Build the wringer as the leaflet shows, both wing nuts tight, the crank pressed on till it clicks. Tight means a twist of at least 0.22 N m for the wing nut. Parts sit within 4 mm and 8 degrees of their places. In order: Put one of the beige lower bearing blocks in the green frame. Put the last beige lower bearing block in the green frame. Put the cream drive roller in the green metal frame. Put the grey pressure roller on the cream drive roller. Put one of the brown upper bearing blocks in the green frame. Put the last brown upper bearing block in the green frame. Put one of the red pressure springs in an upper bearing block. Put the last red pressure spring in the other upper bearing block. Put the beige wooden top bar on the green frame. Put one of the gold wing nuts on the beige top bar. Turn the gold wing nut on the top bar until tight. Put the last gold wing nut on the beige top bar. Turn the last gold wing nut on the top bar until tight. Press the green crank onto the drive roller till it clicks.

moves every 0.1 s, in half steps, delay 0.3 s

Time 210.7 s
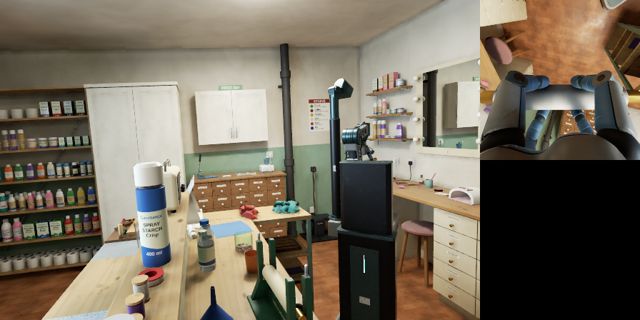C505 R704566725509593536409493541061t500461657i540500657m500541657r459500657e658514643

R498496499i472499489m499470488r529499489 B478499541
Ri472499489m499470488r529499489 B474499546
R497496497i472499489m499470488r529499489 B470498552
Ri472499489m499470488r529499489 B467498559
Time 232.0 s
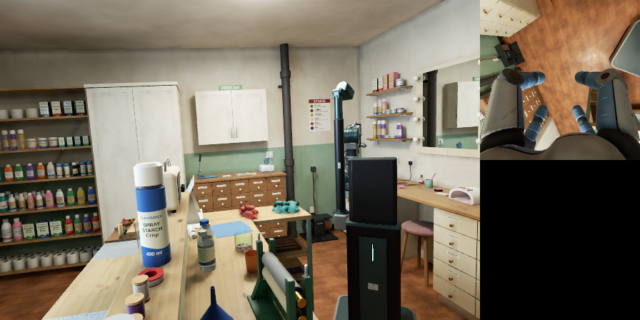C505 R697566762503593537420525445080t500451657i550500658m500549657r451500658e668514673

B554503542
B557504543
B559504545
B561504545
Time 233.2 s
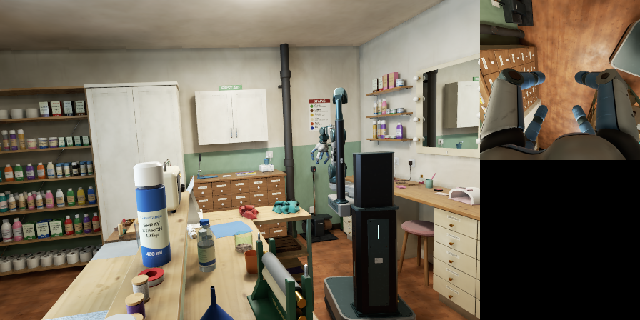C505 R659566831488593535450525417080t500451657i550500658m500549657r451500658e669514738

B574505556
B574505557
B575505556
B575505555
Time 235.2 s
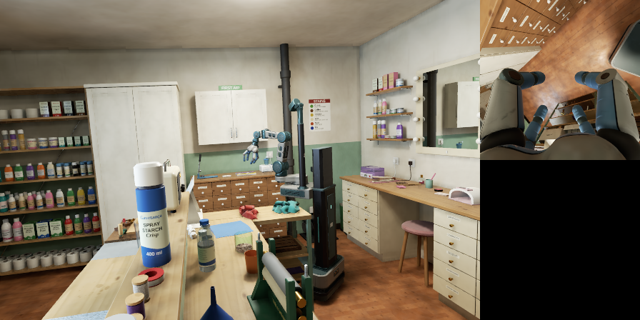C505 R512566899465593513532524408080t500451657i550500658m500549657r451500658e590514848

B560503545
B558502543
B556502541
B554502540
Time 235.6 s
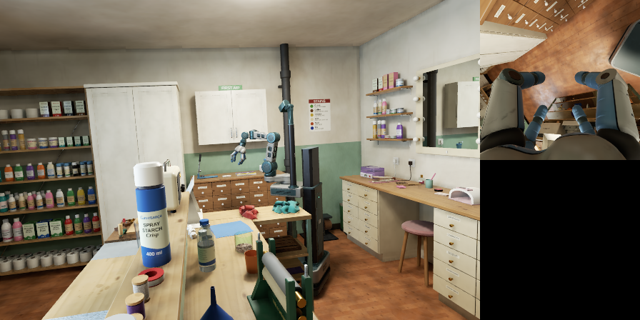C505 R483566897464593507546524414080t500451657i550500658m500549657r451500658e568514858

B551502539
B548502536
B546501534
B543501531
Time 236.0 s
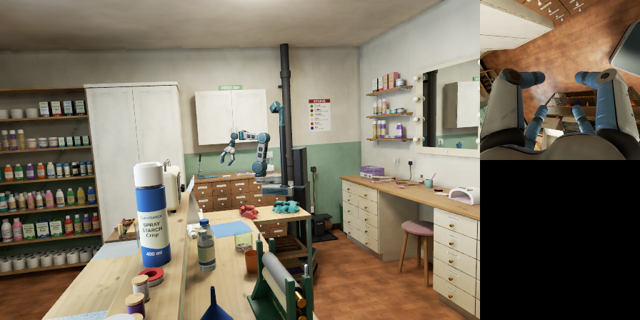C505 R458566891463593502557524421080t500451657i550500658m500549657r451500658e548514864

R499500502 B540501531
B537501529
B535501526
B532501523
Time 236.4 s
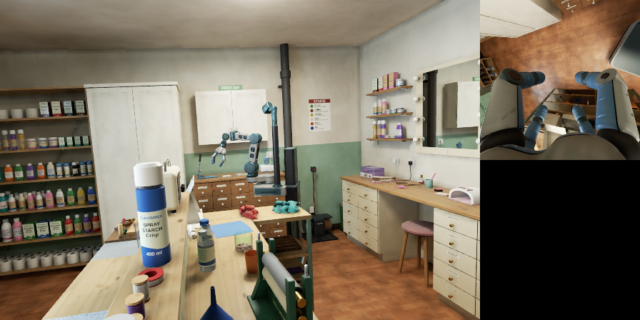C505 R438566884463593498565524428080t500451657i550500658m500549657r451500658e530514867

B528501521
B524500518
B522500515
R501500503 B519500514
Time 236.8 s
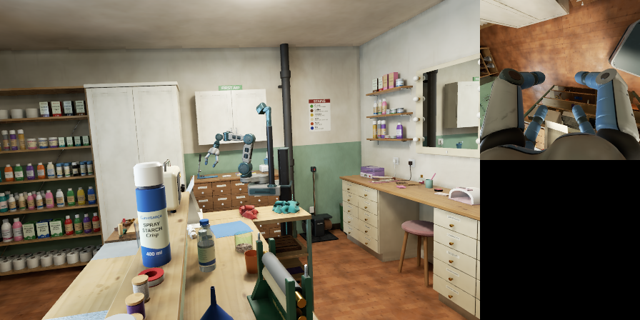C505 R423566877463593495571524434080t500451657i550500658m500549657r451500658e517514868

R499500502 B515500513
B511500510
B508500508
B505500506
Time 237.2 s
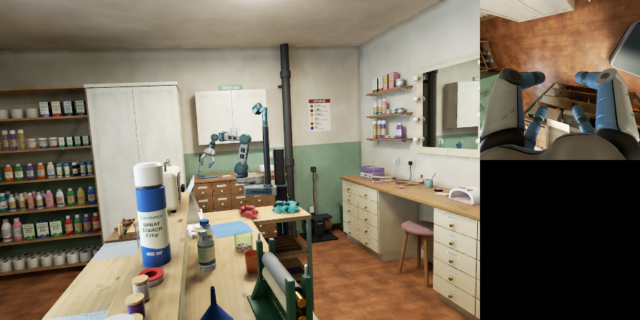C505 R414567873464593493574524437080t500451657i550500658m500549657r451500658e508514868

hold
hold
hold
hold
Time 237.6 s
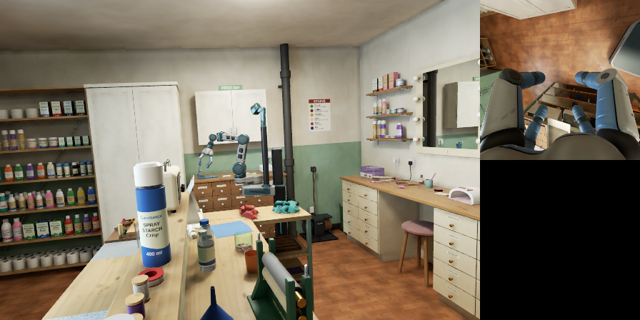C505 R411566871464593493575524439080t500451657i550500658m500549657r451500658e505514868

hold
B502500501
B506500503
B511500507
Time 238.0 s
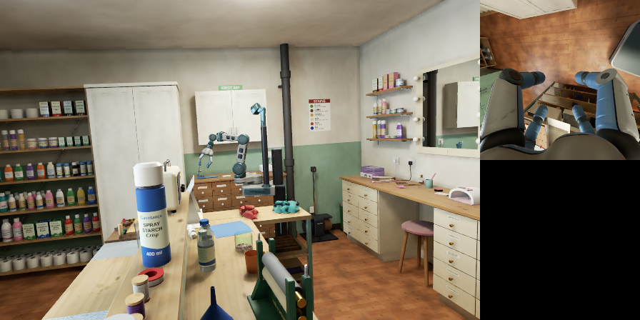C505 R411566870464593492575524439080t500451657i550500658m500549657r451500658e505514868

B517500511
B523500515
B528500518
B533501521
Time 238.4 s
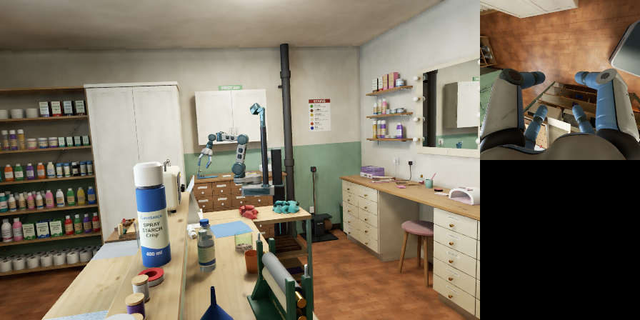C505 R409566869464593492576525440080t500451657i550500658m500549657r451500658e503514868

B538501525
B543501528
R498500499 B548501531
B552501535
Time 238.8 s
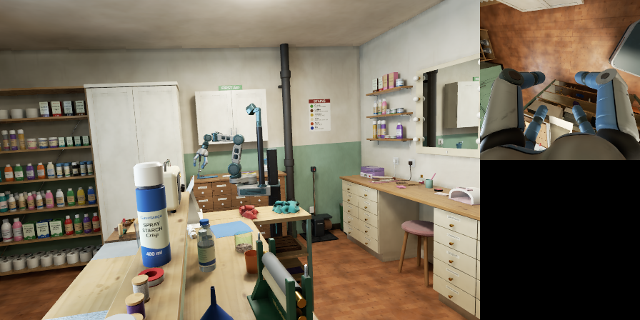C505 R399566863464593490579525444080t500451657i550500658m500549657r451500658e493514867

B556502538
B560502541
B563502542
B565503544
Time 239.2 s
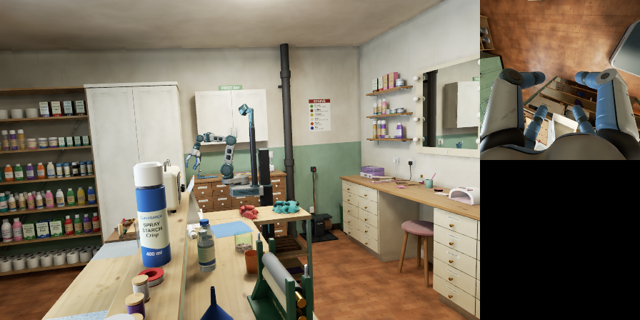C505 R382566852465593487584525452080t500451657i550500658m500549657r451500658e475514865

R501500498 B568503547
B570503547
B571503547
B573503549
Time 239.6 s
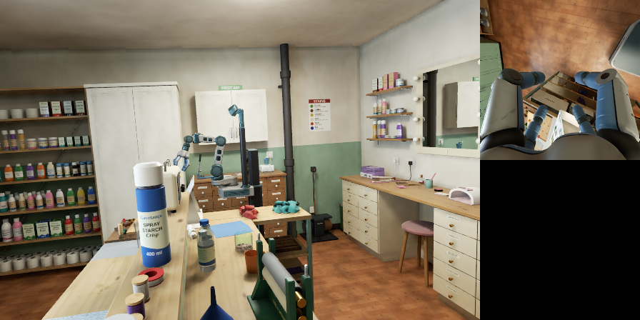C505 R361566834467593482590524463080t500451657i550500658m500549657r451500658e452514859

B574504549
B574504550
B573504549
B572503547
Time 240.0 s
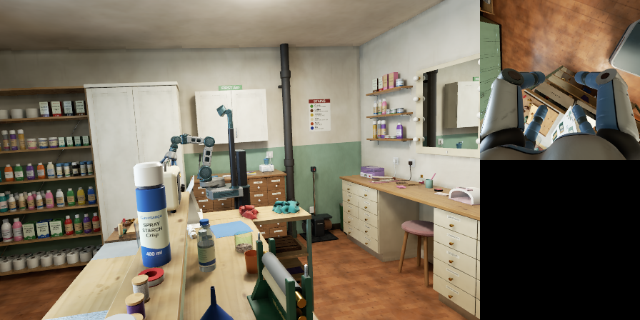C505 R340566811470593478594525477080t500451657i550500658m500549657r451500658e426514848

B571503547
B570503547
B568504547
B566503544
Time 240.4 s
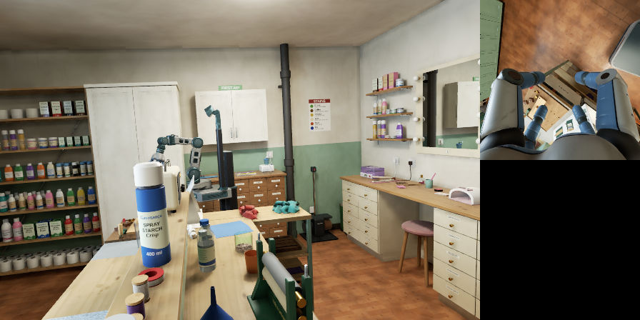C505 R323566783474593473597524492080t500451657i550500658m500549657r451500658e402514834

B563503540
B560503538
B556503538
B552502534
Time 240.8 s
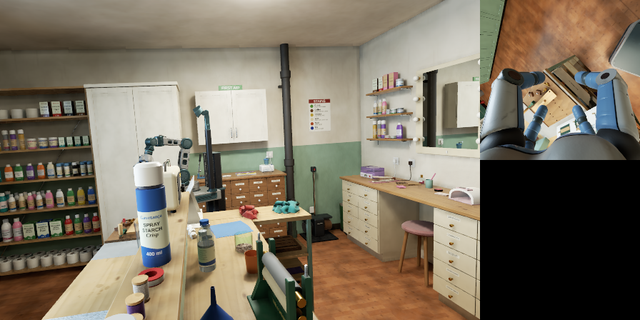C505 R311566756478593470597524506080t500451657i550500658m500549657r451500658e382514817

R499500502 B548502530
R499500502 B544502528
B539501525
B534501520
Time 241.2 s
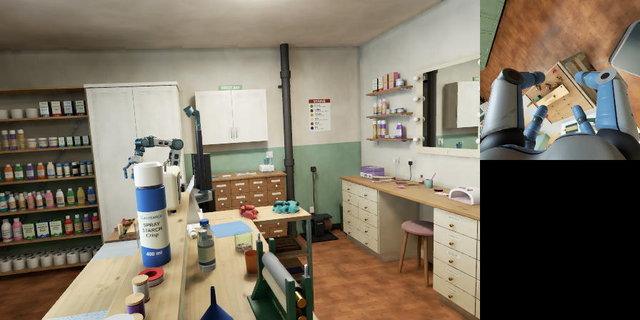C505 R303566732482593468595524517080t500451657i550500658m500549657r451500658e367514801

B528501517
R499500502 B523501514
B517501509
B512500506
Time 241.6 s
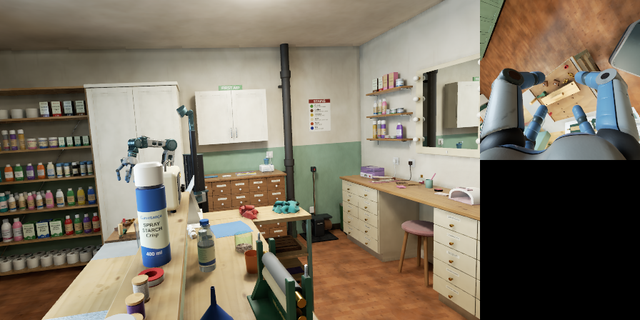C505 R300566715485593466594524525080t500451657i550500658m500549657r451500658e357514789

B506500503
hold
hold
R501508492503500499500 B500500500
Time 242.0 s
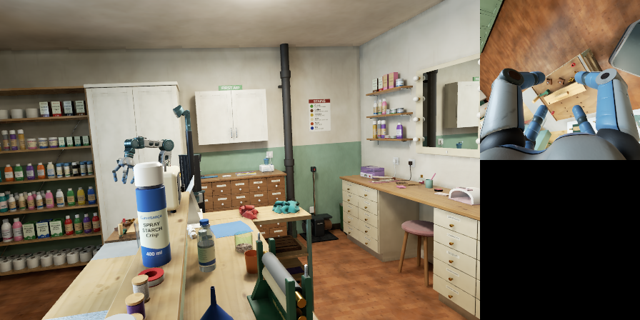C505 R298567707486593466593524528080t500451657i550500658m500549657r451500658e353514783

R503520480
R504536461507500498500
R509548448509500497500
R510564432515498494500
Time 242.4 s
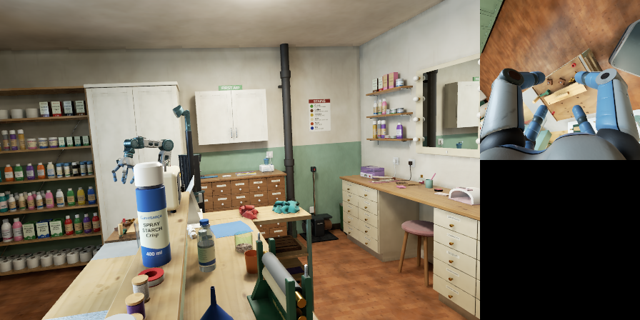C505 R298567706486593466593524528080t500451657i550500658m500549657r451500658e352514782

R511574422515498494500
R511578417515500494500
R513576418515500494500
R511578417515500494500
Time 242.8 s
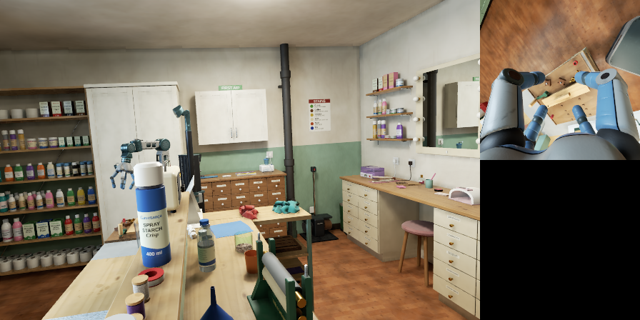C505 R299577696489596473594519530080t500451657i550500658m500549657r451500658e346513773

R509578417515500494500
R511578417515500494500
R510578419515500494500
R508570427512500496500
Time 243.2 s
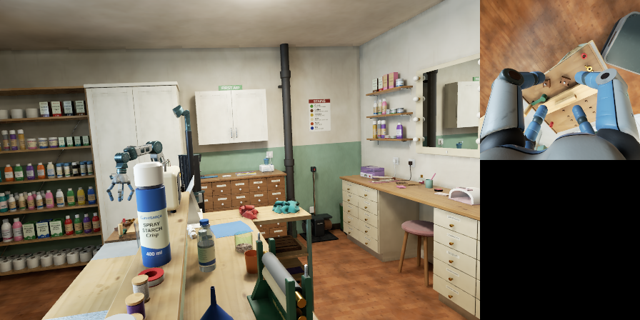C505 R302593679494599485594511532080t500451657i550500658m500549657r451500658e337517753

R508558437508498496500
R506540456505500497500
R503526472503500497500
R498512487
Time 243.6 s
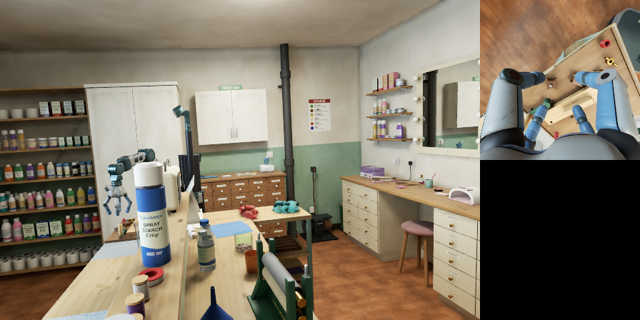C505 R304609663498600497594503533080t500451657i550500658m500549657r451500658e330530731

hold
R500498500
hold
Rt500506500i493500500m500494500r506500500
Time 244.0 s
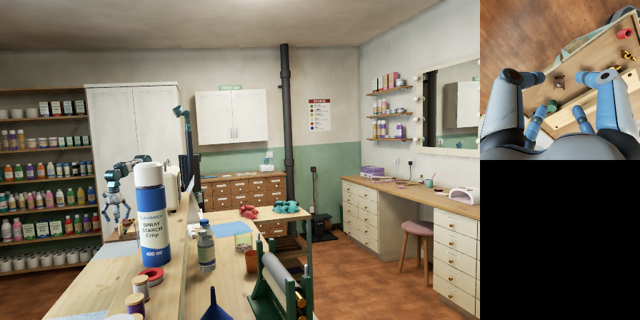C505 R305616656500600501594500533080t500451657i550500658m500549657r451500658e327538724

R500506500t500501500i497500500m500498500r502500500
R501514498t500505500i492500499m500492499r508500499
R501528498t500505500i494500500m500495500r505500500
R501538498t500505500r505500500
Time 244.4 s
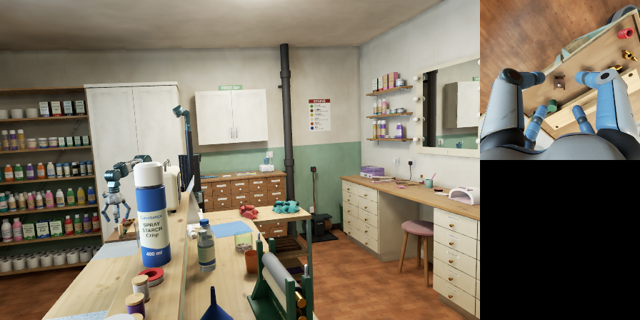C505 R305616656500600500594500533078t500452657i548500658m500549657r452500658e327538724

R501540498t500505500i496500500m500496500r504500500
R501538498t500502499i496500499
R500532500t500506499i490500498m500491498r509500498
R499526502t500501500i497500500m500498500r502500500
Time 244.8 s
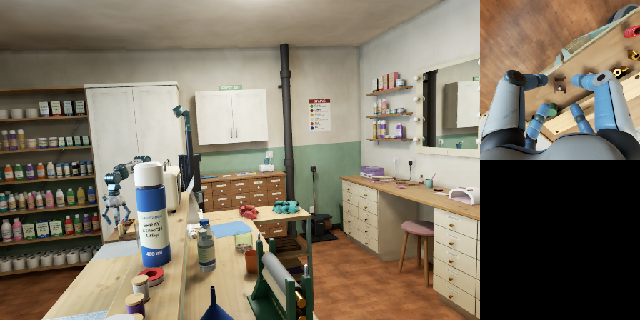C505 R305621656500600500594500533065t500458657i541500658m500542657r458500657e327540723

R500516500t500505499i493500498m500493498r507500498
R500510500t500499501i504500501m500502501r497500501
hold
hold
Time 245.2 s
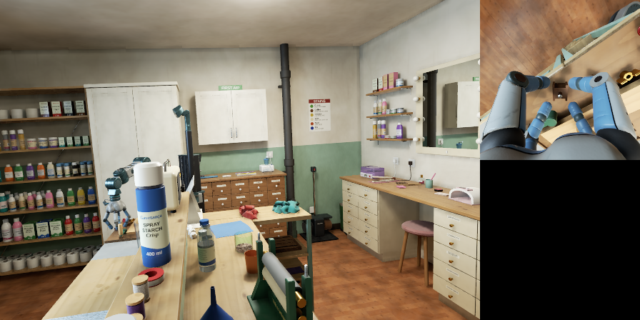C505 R305628656500600500594500533054t500463657i534500657m500536656r464500656e326542721

hold
Rt500505500i495500500m500496500r504500500
Ri495500500
Rt500505500i495500500m500496500r505500500
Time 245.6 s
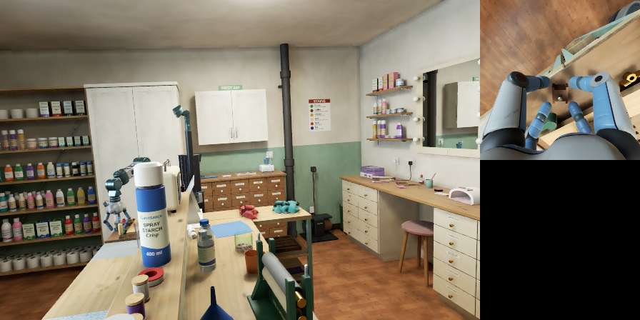C505 R305630656500600500594500533056t500462657i537500657m500537657r462500657e326542721

Rt500505500i495500500m500496500r504500500
Rt500505500i495500500m500496500r504500500
Rt500505500i495500500m500496500r504500500
Rt500501500i499500500m500500501r501500500
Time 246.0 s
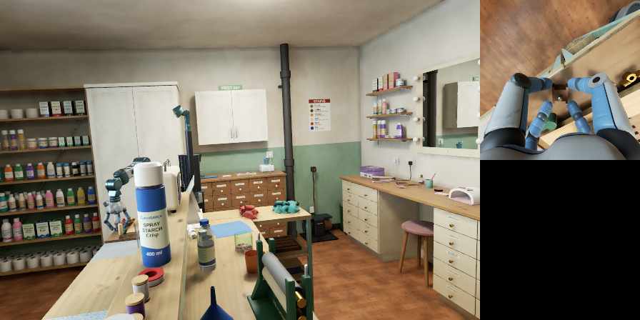C505 R305630656500600500594500533047t500467657i532500657m500534657r466500657e326542721

Rt500504498i494500497m500494498r506500498
Rt500508496i488500495m500488495r512500495
Rt500510495i484500493m500484493r516500493
Rt500507497m500486494r515500494
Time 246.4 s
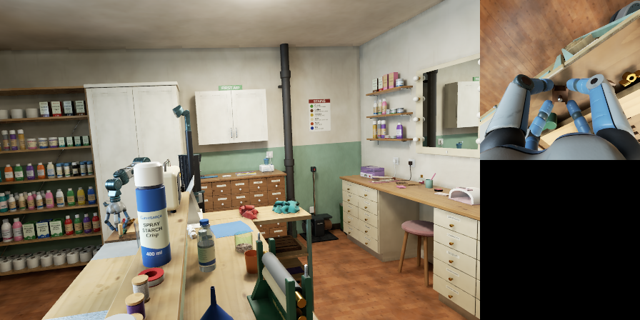C505 R305629656500600500594500533043t500470658i530500658m500532658r468500658e326542721

Rt500505499i492500497m500492497r508500497
R500500500i495500498m500494498r504500499
hold
Ri495500498
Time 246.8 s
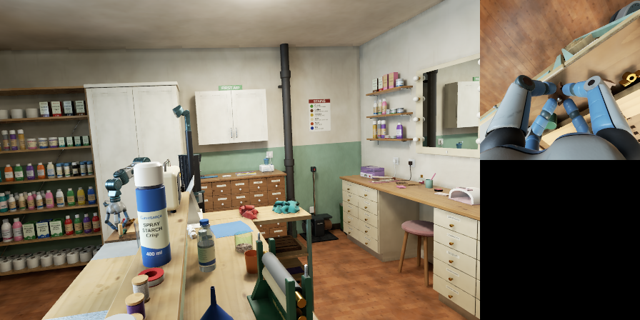C505 R305630656500600500594500533026t500478654i519500653m500522654r479500653e326542721

Rt500502499i497500499m500497499r502500499
R500500500t500500499i499500500m500500499r500500499
Rt500498500i502500500m500502500r498500500
Rt500496500i504500500m500504500r496500500
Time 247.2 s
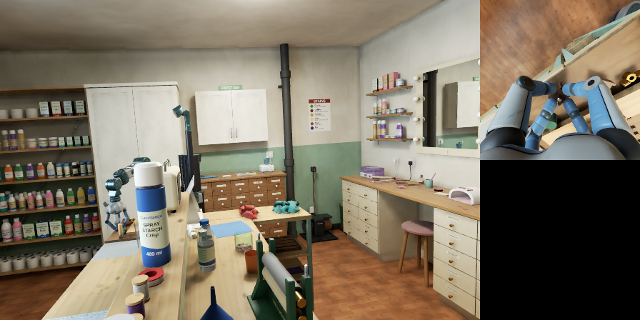C505 R305629656500600500594500533025t500478655i519500654m500522654r479500654e326542721

Rt500487501i514500501m500512501r487500502
Rt500486502i516500502m500513502r486500503
Ri513500503r488500503
Rt500495501i508500502m500506502r493500502
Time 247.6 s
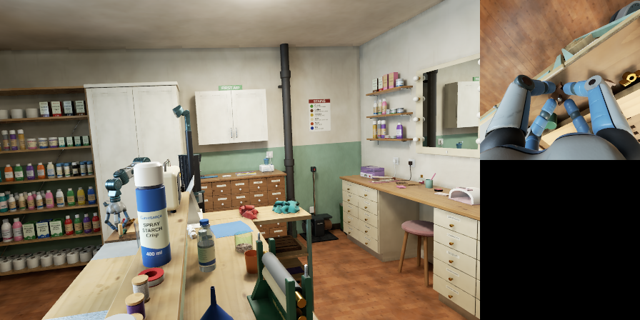C505 R305630656500600500594500533032t500475655i522500654m500525654r476500654e326542721

Rr496500501
Rm500502501
Rt500499501m500502501r498500501
Ri501500501
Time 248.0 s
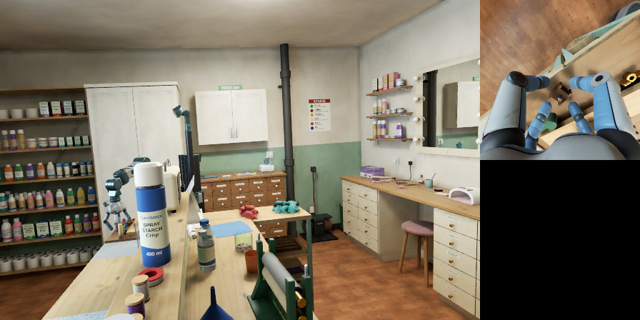C505 R305630656500600500594500533056t500462657i537500657m500537657r463500657e326542721

Rm500501500
Ri501500500
hold
R500496500t500503499i496500499m500497499r504500499
R500492500t500506498i491500498m500492498r509500498
R500486500500504500500t500502500i498500500m500498500r503500500e508500503
R500480500500508500500t500504499i495500499m500495499r506500498
R502480501500520500500t500500501i500500501m500500501r501500500
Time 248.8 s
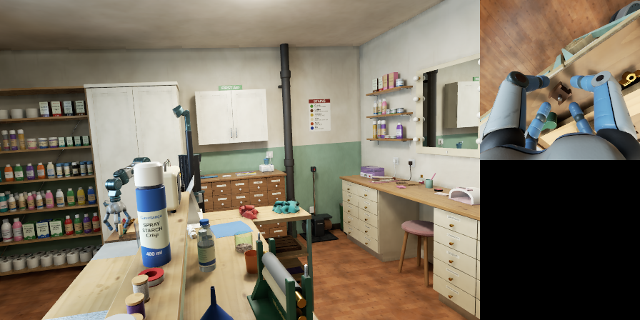C505 R305629656500600500594500533057t500462657i538500657m500538657r462500657e326542721

R499486502500536500500t500499501i502500501m500501501r498500501
R498492499500550500500t500498501
R500496500500558500500
R500500500500560500500
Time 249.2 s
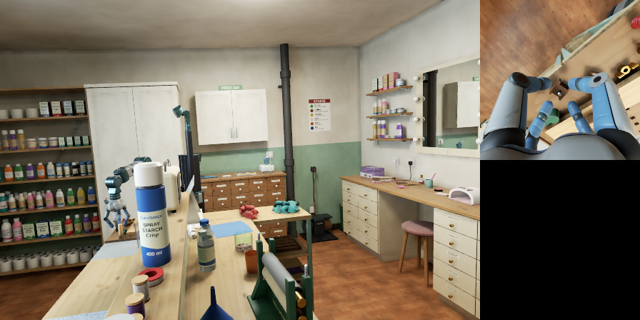C505 R305625656500600500597500523050t500465657i533500657m500534657r467500656e327541722

R500504500500556500500
R500508500500544500500
R500512500500530500500
R500514500500516500500
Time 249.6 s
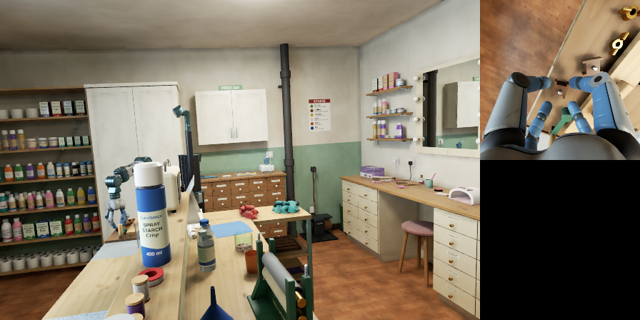C505 R305625656500600499598500481053t500464658i536500657m500535657r464500658e328541722

R500516500
R500516500
R499512502
hold
